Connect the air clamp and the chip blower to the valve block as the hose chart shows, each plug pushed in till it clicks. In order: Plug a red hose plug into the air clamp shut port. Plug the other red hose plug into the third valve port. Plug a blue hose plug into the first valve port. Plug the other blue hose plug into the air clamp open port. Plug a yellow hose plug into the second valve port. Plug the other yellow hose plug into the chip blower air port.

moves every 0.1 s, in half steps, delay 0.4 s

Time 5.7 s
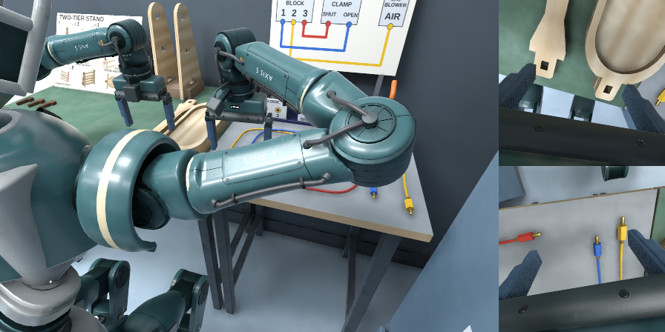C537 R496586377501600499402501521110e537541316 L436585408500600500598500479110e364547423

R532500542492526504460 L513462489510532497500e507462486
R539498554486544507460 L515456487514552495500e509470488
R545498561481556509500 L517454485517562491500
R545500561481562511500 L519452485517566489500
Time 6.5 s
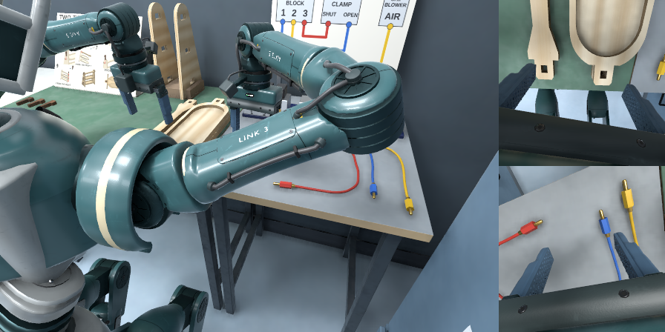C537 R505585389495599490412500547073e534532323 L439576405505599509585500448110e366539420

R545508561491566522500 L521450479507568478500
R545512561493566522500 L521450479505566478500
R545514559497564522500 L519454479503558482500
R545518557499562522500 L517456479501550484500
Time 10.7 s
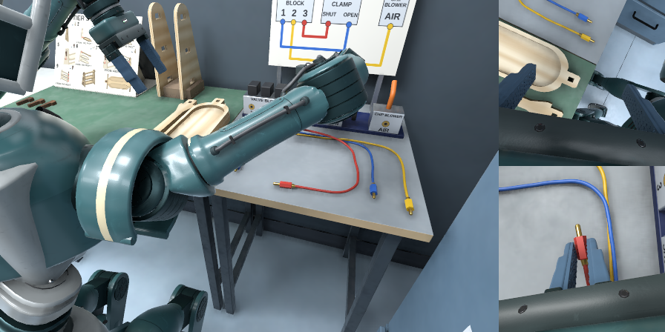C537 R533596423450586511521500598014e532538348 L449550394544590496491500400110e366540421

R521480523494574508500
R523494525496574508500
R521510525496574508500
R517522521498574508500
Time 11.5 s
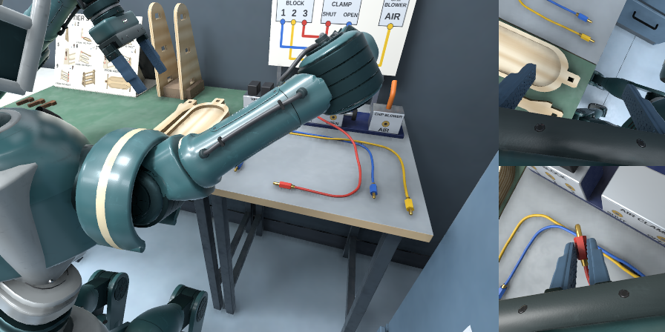C537 R540584431473585544592510538014e530528336 L449550394544590496491500400110e366540421

R506538506500540504500
R504534506500520502500e495500520
R502524506500508502500e506512508
R500512502e508510502
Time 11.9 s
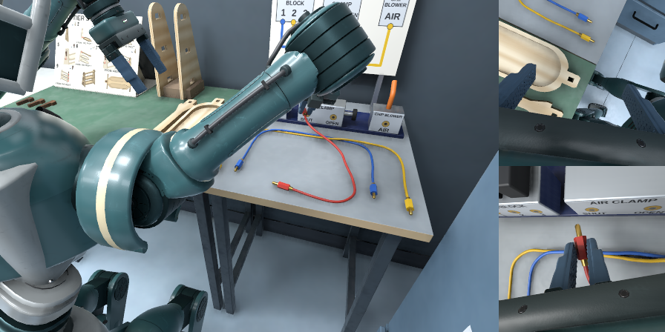C537 R542591434494585553598515488014e525520336 L449550394544590496491500400110e366540421

R502504500500500500500e502504500
R500500500
hold
hold
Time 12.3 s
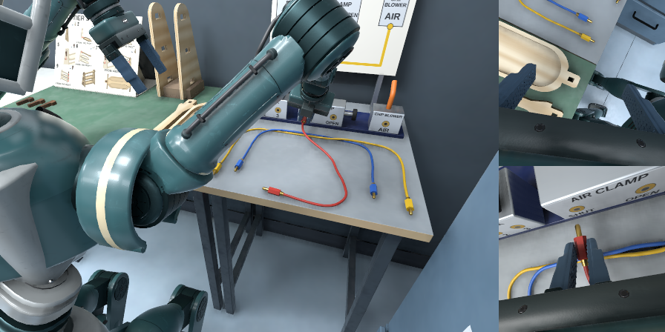C537 R543597435502585553594517470014e522518341 L449550394544590496492500400110e366541421

R504500508500502500500
R505500514500504500500
R507500518 L500500500
R505500518500502500500
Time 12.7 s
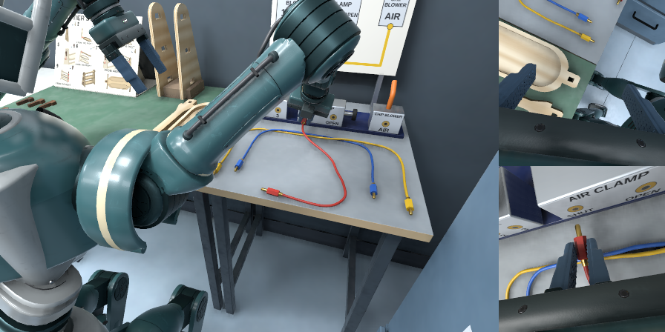C537 R543598435502585553594517470014e523519341 L449550394544590496491500400110e366541421

R505500516
R505500514
R505500514
R505500514
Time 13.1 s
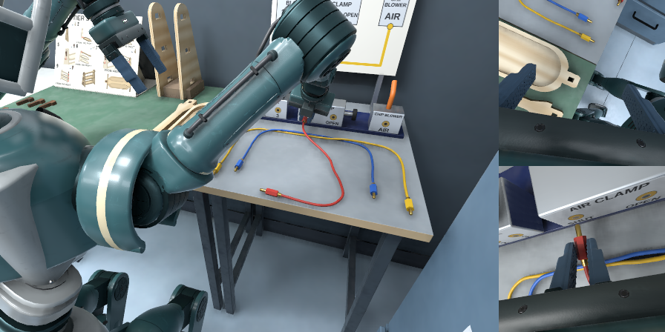C537 R544598438503585553593517468014e522519343 L449550394544590496491500400110e366541421

R505502518
R503502518
R503502520
R503502522e505512512
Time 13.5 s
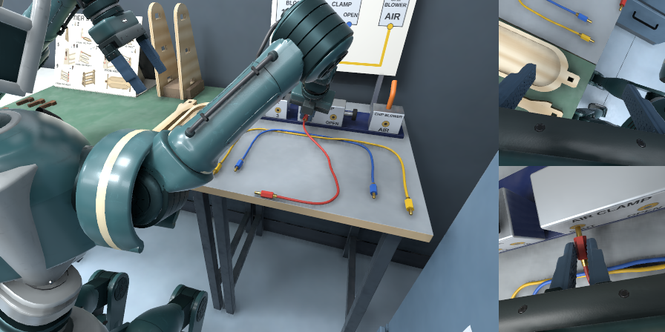C537 R545598440503585553593517468014e522520346 L449550394544590496491500400110e366541420

R503500526e509516511
R502500528e507516510
R499500522e506512508
Re504508506
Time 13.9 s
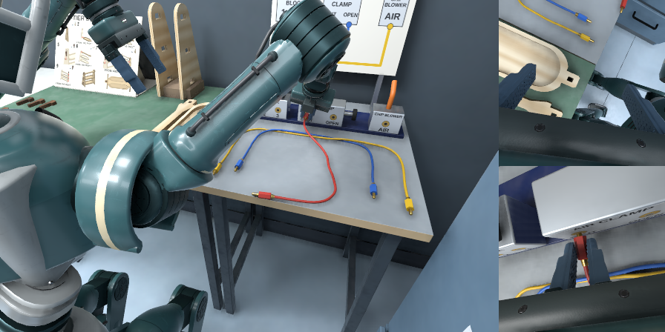C537 R546598442503585552593516468014e522521348 L449550393544590496491500400110e366541420

R501500516
R502502508
R500502500
R498502494
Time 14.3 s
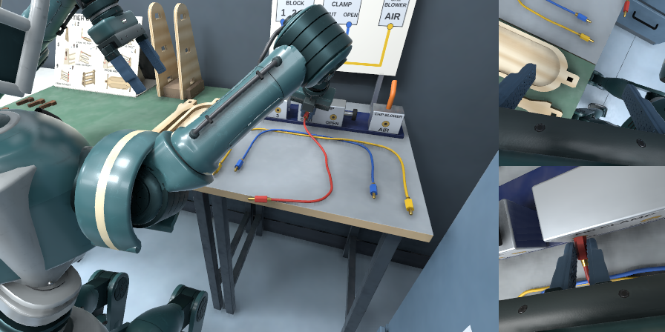C537 R546598443503586551593516467014e524523349 L449550393544590496491500400110e366541420

R498502494
hold
hold
hold
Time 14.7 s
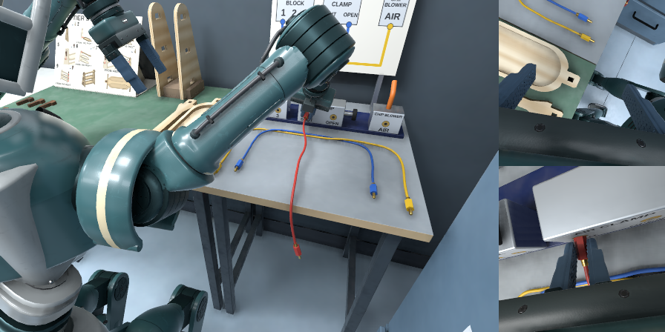C537 R546598443503585553593516468014e524523348 L449550394544590496492500400110e366540421

R498502496498500500516
R500502498
R500500500
hold
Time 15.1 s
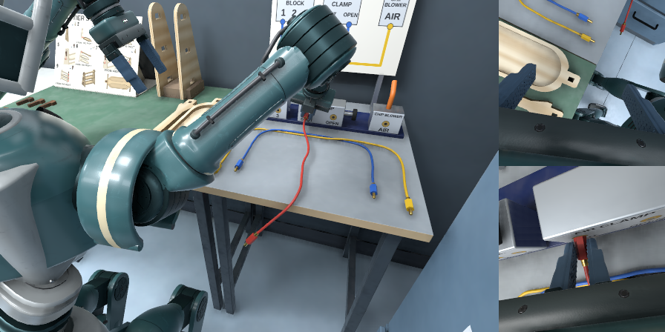C537 R546598443503584554593516468014e524523347 L449550394544590496492500400110e366540421

hold
hold
hold
hold
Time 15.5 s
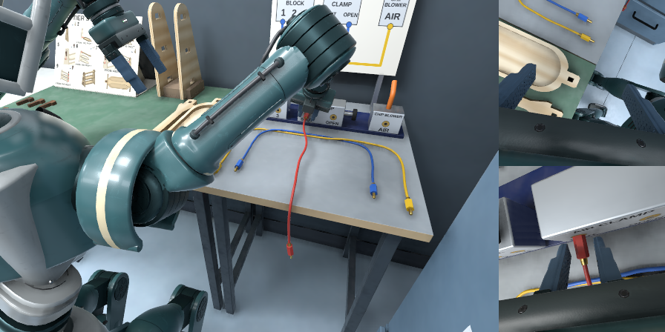C537 R546598443504585553593516468030e524523347 L449550394544590496491500400110e366540421

hold
hold
hold
hold
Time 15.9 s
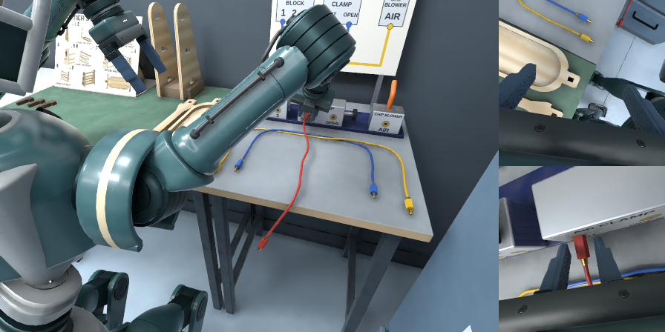C537 R546598443504585553593516468030e524523347 L449550394544590496491500400110e366540421

hold
hold
hold
hold
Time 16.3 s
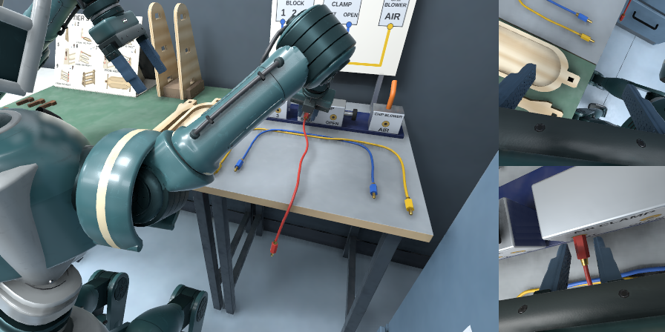C537 R546598443504585553593516468030e524523347 L449550394544590496491500400110e366540421

hold
hold
hold
hold
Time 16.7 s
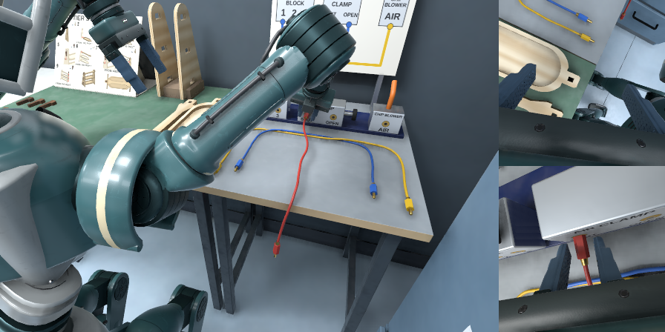C537 R546598443504585553593516468030e524523347 L449550394544590496491500400110e366540421

hold
hold
hold
hold
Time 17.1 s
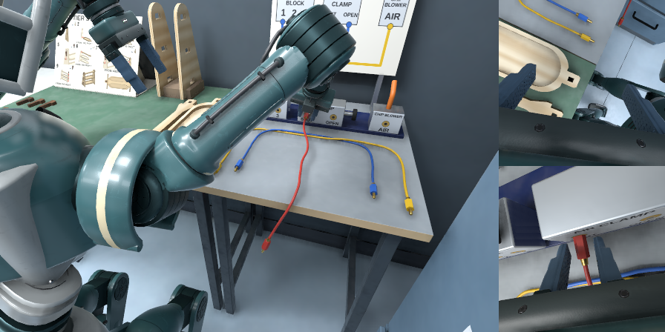C537 R546598443504585553593516468030e524523347 L449550394544590496491500400110e366540421

hold
hold
hold
hold
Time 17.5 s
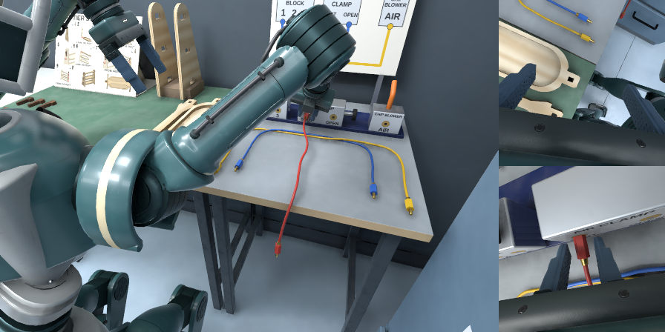C537 R546598443504585553593516468030e524523347 L449550394544590496491500400110e366540421

hold
hold
hold
hold
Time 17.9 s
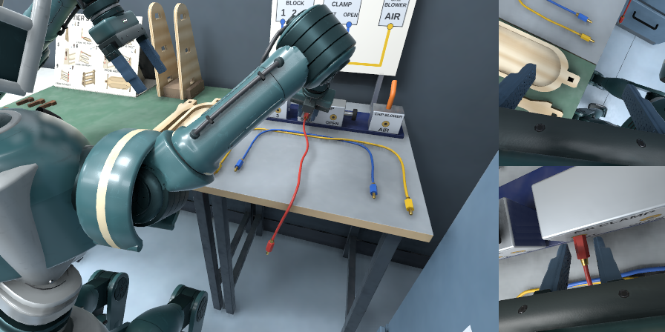C537 R546598443504585553593516468030e524523347 L449550394544590496491500400110e366540421

hold
R499488488
R498474470
R501462438
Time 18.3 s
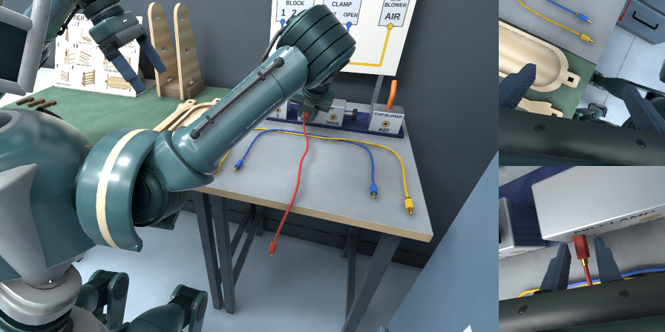C537 R546598443504585553593516468030e524523347 L449550394544590496491500400110e366540421

R507460410498500502520
R512466388492500504500
R513476379484504505500
R511488378475516509500
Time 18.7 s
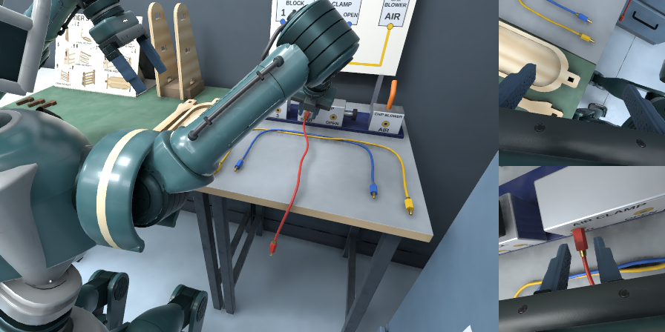C537 R546595439504585553593516468030e524521344 L449550394544590496491500400110e366540421

R506492382469528510500e479480441
R502496390465538514500e487494451
R500500392463546518500e496504456
R494502395463550522500e496504462
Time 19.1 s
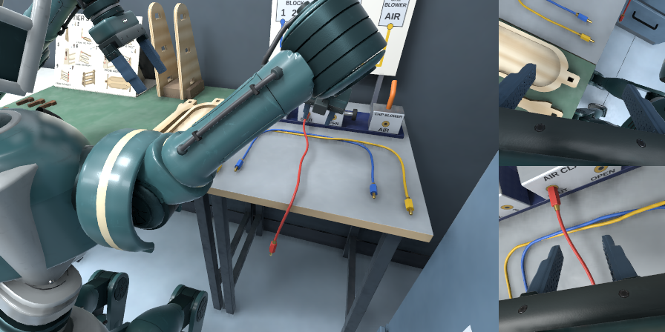C537 R548588416502588547592517464050e524517324 L449550394544590496491500400110e366541421

R488502397467552526500e496506462
R482502399468552528500e492506462
R477504403472550531500e494512458
R473504402474552533500e490508457
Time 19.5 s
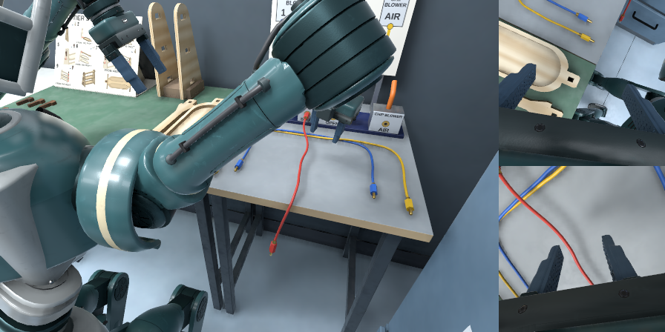C537 R548587393502597525576515437050e520515313 L449550394544590496491500400110e366541421

R469506404478552535500e491512451
R465508408480552537500e489514447
R463512412482552539500e483514449
R463516416486552539500e481522443
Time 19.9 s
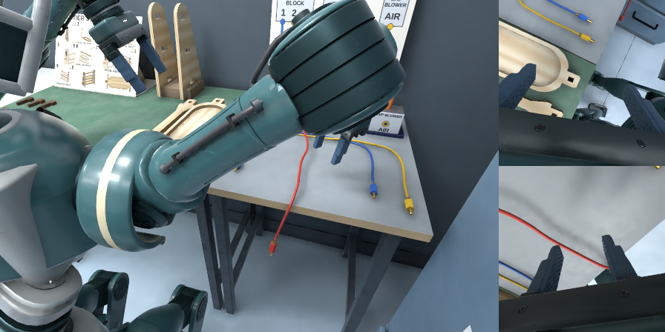C537 R544588373488599507545512411050e519517304 L449550394544590496491500400110e366541421

R462522418488554539500e477520443
R462532422490554541500
R466540432494554542500
R469552444498556542500
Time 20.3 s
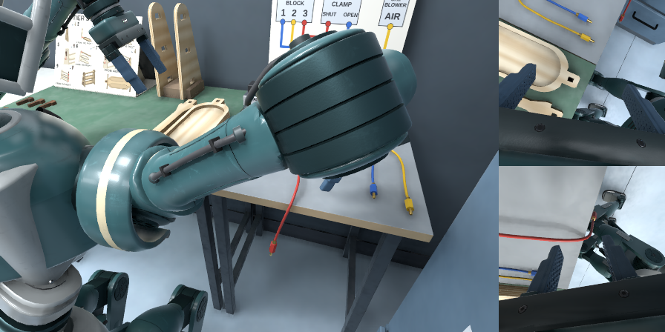C537 R536590354464593504507507400050e516520293 L449550394544590496491500400110e366541421

R476562457500556542500
R484572471504556542500
R491580485508558538500e519538485
R496586498508560534500e523546487
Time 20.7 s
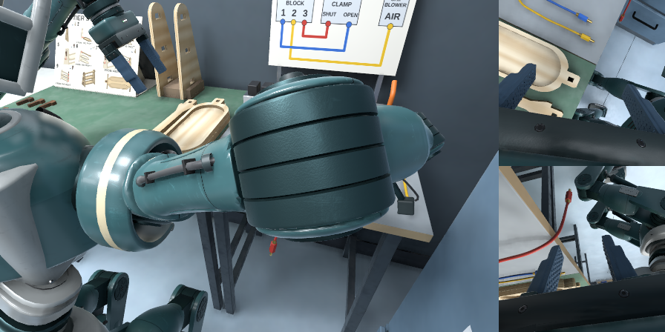C537 R528597339442580519467498406050e511523282 L449550394544590496491500400110e366541421

R500590506506560528500e521554483
R501596514505552522500
R501600518503544516500
R501590518499528510500
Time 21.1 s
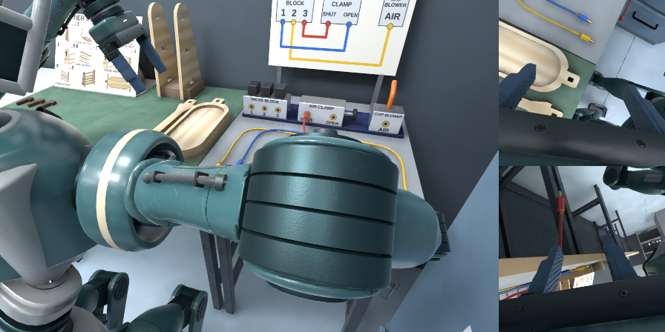C537 R525613334436560548433487427050e512530277 L449550394544590496491500400110e366540421

R499576516498514504500
R497554512498506500500
R496534508
R498514504
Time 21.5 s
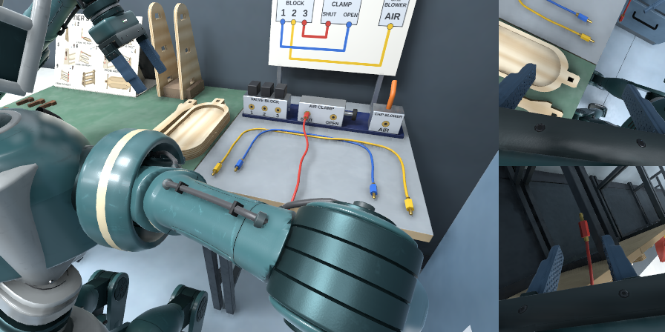C537 R525633337448548571415477453050e518542275 L449550394544590496491500400110e366540421

hold
R500500500
hold
R498500500500500500479e494504492
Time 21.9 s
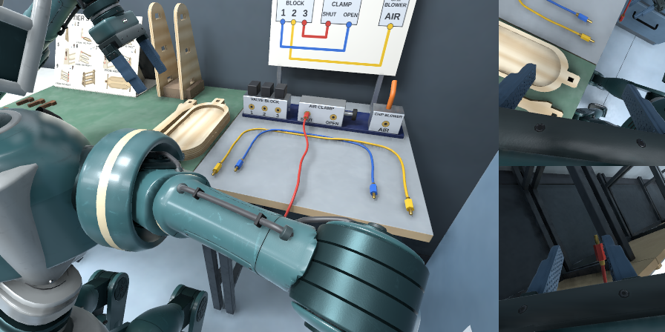C537 R524643340451548573413476457050e523550277 L449550394544590496491500400110e366540421

R492494502500500498500e491498489
R486488505498502498500
R477486509496504496500
R473484515494504494500
R473484519494504494500
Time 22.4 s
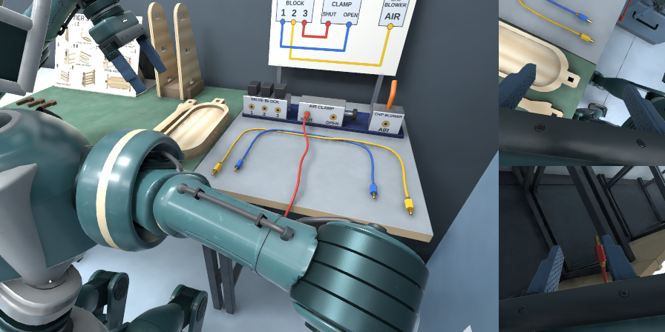C537 R524643340451548572413476457045e523551277 L449550394544590496491500400110e366540421

R475488525496504494500
R478492529
R480496529
R485498525
